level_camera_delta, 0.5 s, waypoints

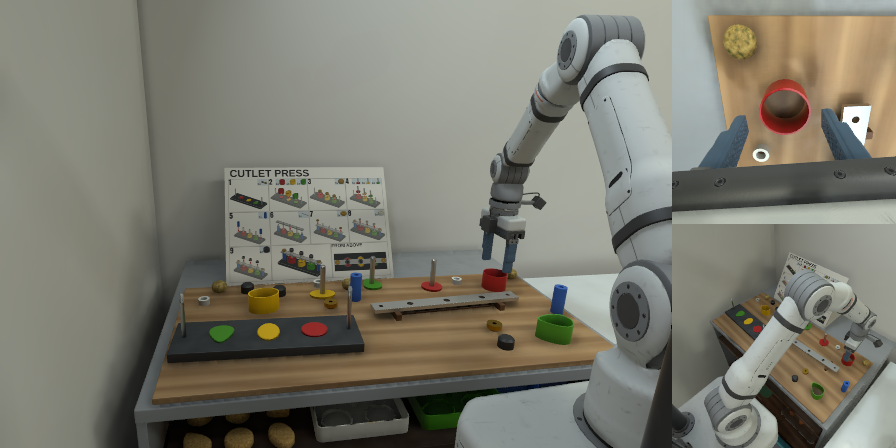R 398 389 1030, 0 100 1, 27 1 -96, 73. Base. Camera 469, 1 29 96, 100 -3 0

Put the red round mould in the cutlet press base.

R500542499499500500500 B500500500
